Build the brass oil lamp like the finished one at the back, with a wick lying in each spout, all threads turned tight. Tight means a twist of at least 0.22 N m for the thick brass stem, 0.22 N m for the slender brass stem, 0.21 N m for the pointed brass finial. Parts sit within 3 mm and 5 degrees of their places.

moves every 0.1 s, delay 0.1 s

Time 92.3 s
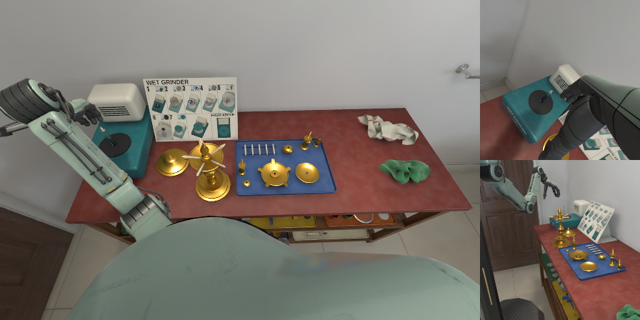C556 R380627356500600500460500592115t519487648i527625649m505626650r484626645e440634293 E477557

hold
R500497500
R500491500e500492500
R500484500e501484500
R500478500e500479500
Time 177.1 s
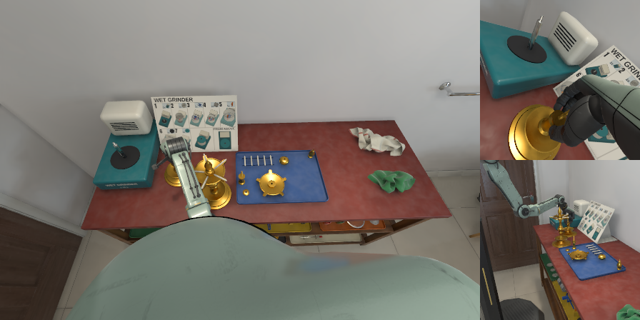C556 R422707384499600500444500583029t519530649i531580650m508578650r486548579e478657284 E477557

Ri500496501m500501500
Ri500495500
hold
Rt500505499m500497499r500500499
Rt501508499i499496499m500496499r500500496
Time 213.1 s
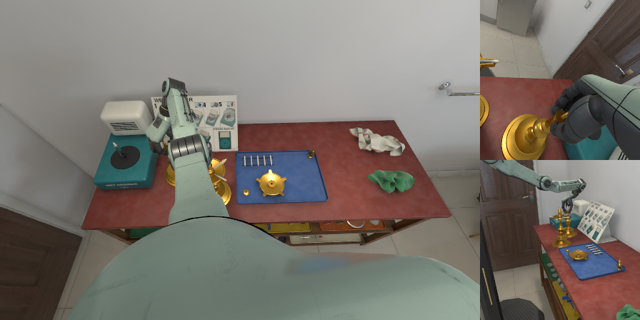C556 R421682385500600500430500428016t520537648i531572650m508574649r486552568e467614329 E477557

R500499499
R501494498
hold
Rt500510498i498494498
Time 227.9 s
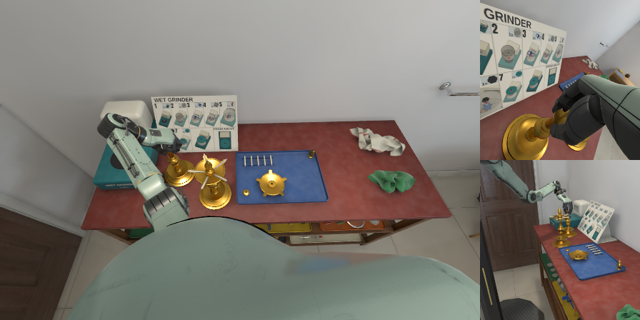C556 R423684383501600500589499546020t518534649i532573650m508574649r486552567e451638299 E477557

R500500500500466501500t500496499i500505499m500506500r500500501
R501500500500465500500t501496500i500507500r500498505
R501501500500465500500t501497500i499506500m500505500r500497508
R500501500500465501500t501500501m500502501r500497508
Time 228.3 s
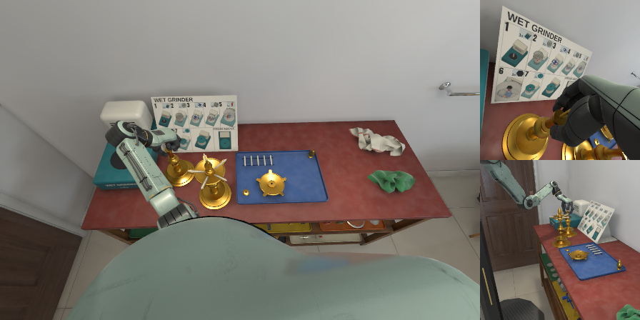C556 R423684384500600500558500581027t518531648i532578649m508578649r486551569e459648291 E477557

R499500500500465501500t501501500r500499506
R500499500501465501500r500500504
R501500500501465501500r500500503
R500500500500465501500
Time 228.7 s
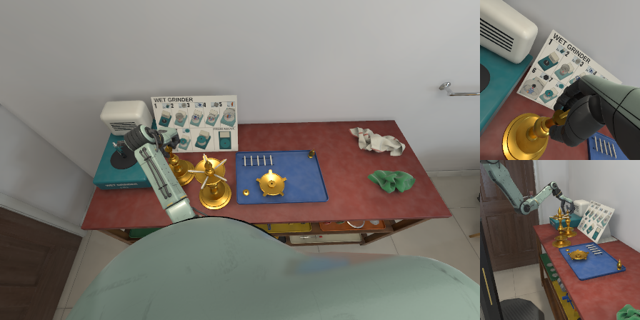C556 R423684384501600500508500600030t519531649i531581650m508581650r487549578e469654285 E477557

R500500500500466501500
R500500500500466501500m501501500
R500500500500465501500
R500499501500465501500
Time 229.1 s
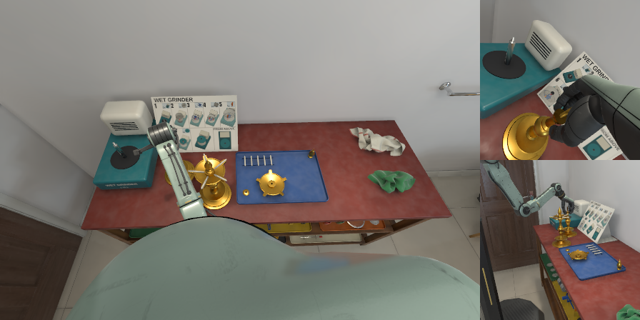C556 R423684384501600500457500590030t519532648i531581650m508581650r487548579e475655286 E477557

R500500501499465501500
R499500500499465501500
R499500500499466501500
R500499500500466500500
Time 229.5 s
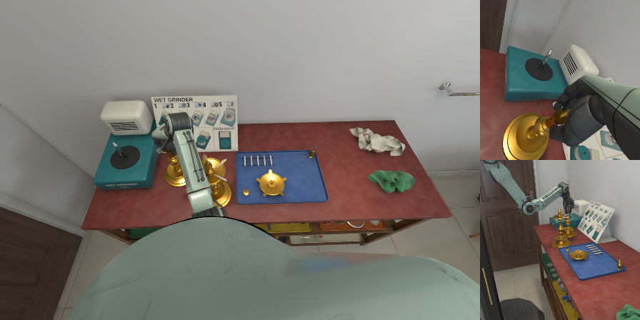C556 R423684384500600500417500555030t519532648i531581650m509581650r487548579e478652294 E477557

R500499501500465500500
R500499500499465501500
R500499500499466500500
R500500501499466500500
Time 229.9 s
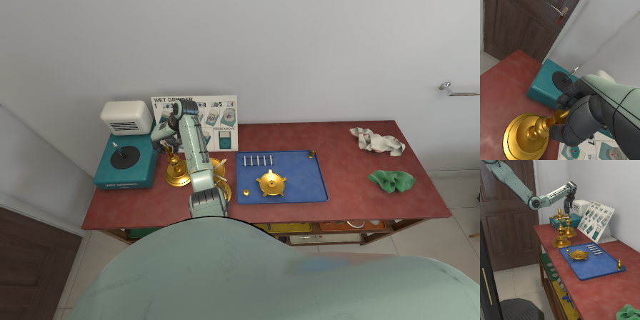C556 R423684384500600501400500505030t519532648i531581650m509581650r487548579e477643306 E477557

R499499500499467500500
R499499500500469500500
R499499500500474500500
R500499500499485500500
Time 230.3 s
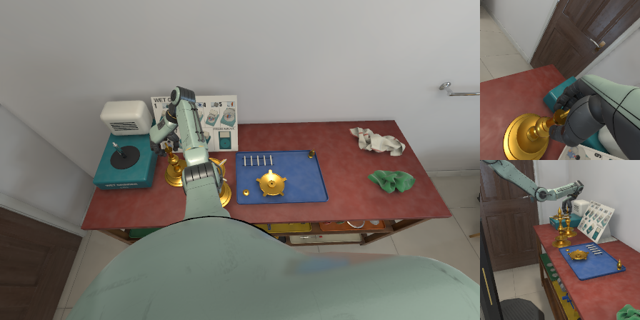C556 R422684384500600500410500456030t519532648i531581650m509581650r487548579e473629320 E477557

hold
hold
hold
hold
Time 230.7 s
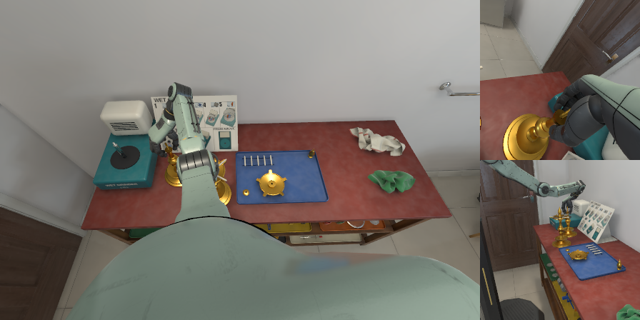C556 R422684384500600499417500444030t519532648i531581650m509581650r487548579e471624324 E477557

Rm500499500
Rt500503500i500497500m500495500
Rt500504500i500496500m500494500
Rm500494499
Rt500504500i500496500m500494499
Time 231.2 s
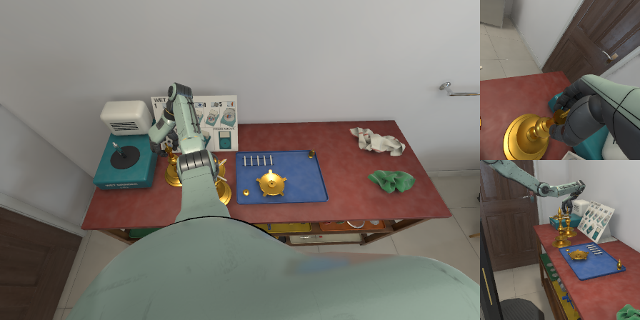C556 R422684384500600499417500445025t520534648i531579650m509578650r487548579e471624324 E477557

Ri500496500m500494500
Rt500499500i500496500m499500500
Ri500498500
Rt500505498m499497498
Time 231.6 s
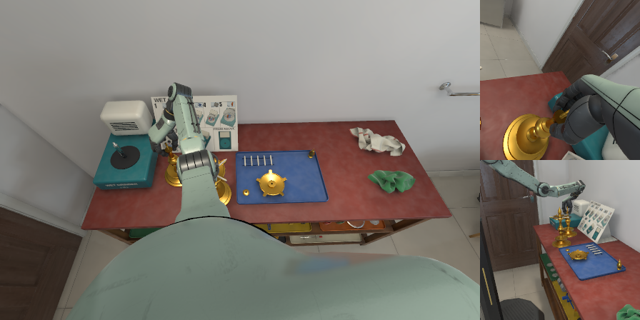C556 R422684384500600499417500445021t520534649i531575650m508575650r487548579e471624324 E477557

R501500500t501511498i499497499m500494498r500500497
Rt501510498
R500500500501509500500t501510498i499496498m500494498r500500496
R500500500501522500500i499495498r500500497
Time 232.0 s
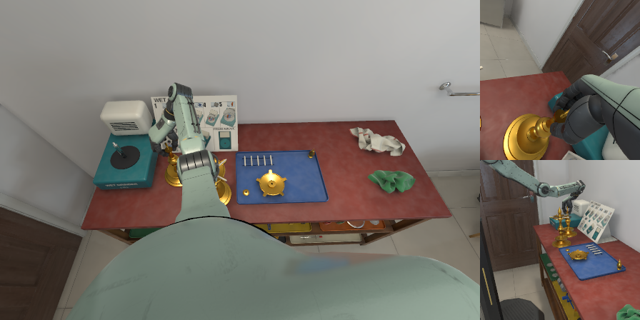C556 R422684384500600500416500446018t520537648i531575650m508574650r487549577e471624323 E477557

R500500499500530500500r500500497
R500500500500533500500t501511497i499494498m500494497r500500497
R500500500500535500500t502513496m500493497r500501497
R500500500500536500500t502514496i499493498r500501497
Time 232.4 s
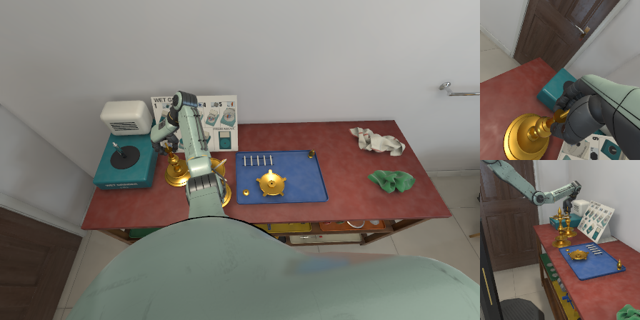C556 R422684384501600500401501489017t519537648i531574649m508573650r487549573e475637313 E477557

R500500500501536500500r500501497
R500500500501536500500m499492497r500501497
R500500500500536500500
R500500500500536500500
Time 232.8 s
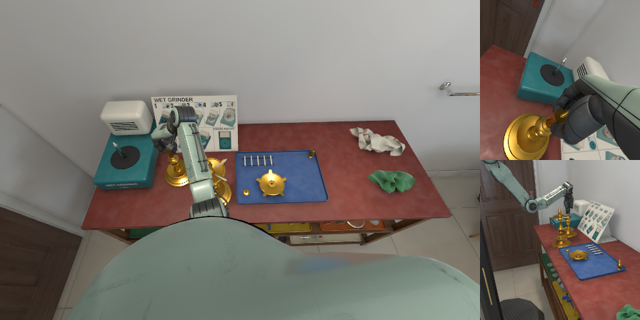C556 R423684384500600500410501544017t519538648i531574649m508573649r487550569e478649299 E477557

R500500500501536500500r500502498
R500500500501535500500
R500500500500534500500
R500500500500534500500
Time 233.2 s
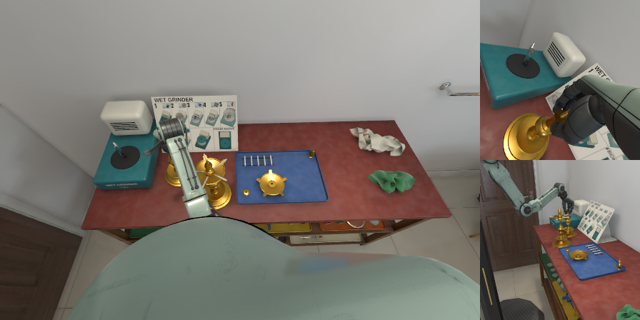C556 R423684384500600499452500588017t519538648i531574649m507573649r486552567e476655287 E477557

R500500500500534500500
R500499500500534499500
R500499501500534499500
R500500501501535499500
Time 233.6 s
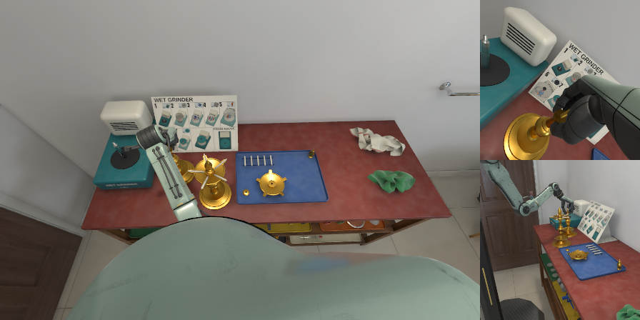C556 R422684384500600499495501600017t519537648i531574649m507573649r486552567e472655285 E477557

R501499500501536499500
R501499500500537500500
R501500501500536500500
R501499501500536499500
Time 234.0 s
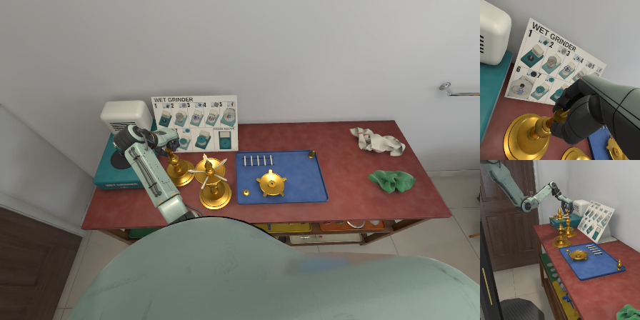C556 R422684384499600500555500584017t519537648i531573649m507572649r486552567e461649290 E477557

R500499500499536499500
R501500500499536500500
R501499500500533500500
R501499500500520499500
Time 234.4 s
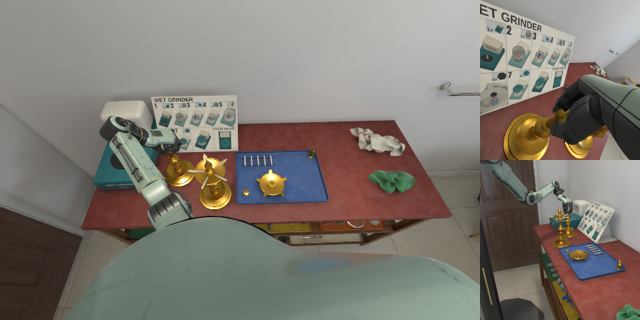C556 R422684384500600500587500549017t519537648i531573649m507572649r486552567e453640297 E477557

R501499500500507500500
hold
hold
R501499500499498500500t501511497i499496499m500496498
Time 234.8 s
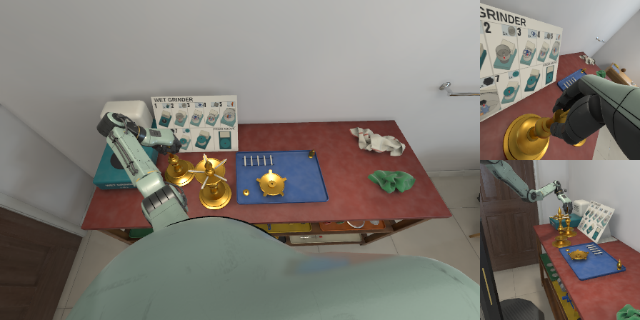C556 R422684384500600501593500538017t519537648i531573649m507572649r486552567e450636301 E477557

R501499500499496500500t500504499i500499499m500498499
R501499500500491500500t500499500i500501500m500501500
R501499500500485500500
R501499500500477500500i500501500m500501500
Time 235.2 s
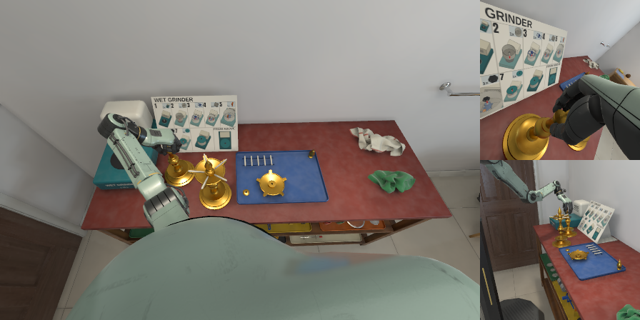C556 R422684384500600500587500550020t520535648i531575649m507573650r486552567e452639299 E477557

R501500500500469501500t499500500i500501500m500501500
R501501500500466501500t499498500i500503500m500503500
R501501500500465500500t500495500i500505500m500508500r500498504
R501501500500465500500t500495500i500505500r500498506
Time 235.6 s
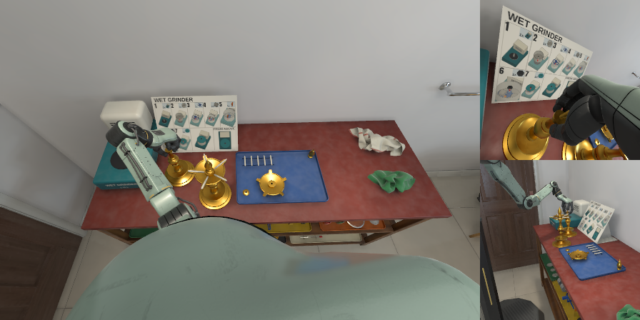C556 R423684384500600499552500585025t519532649i531577649m507577650r487552568e461649290 E477557

R500500499500465501500t500497500m501505500r500499506
R500500499500465501500t501500500i500502501r500499507
R500501500501465501500t500501500r500499506
R500501500500466501500r500498505
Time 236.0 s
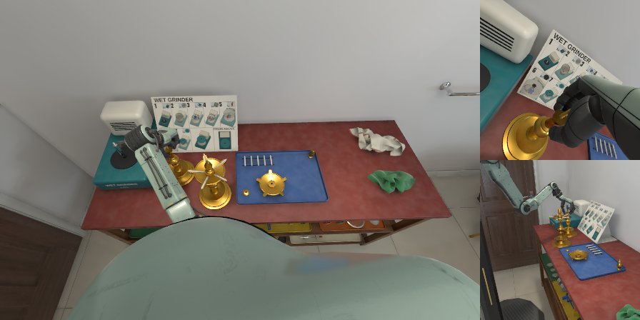C556 R423684384501600500508500600032t520530649i531581650m508582650r487550575e468653286 E477557

R500500500500466501500r500499503
R500500500500465501500
R500501500500465501500r500500501
R500500501500466501500
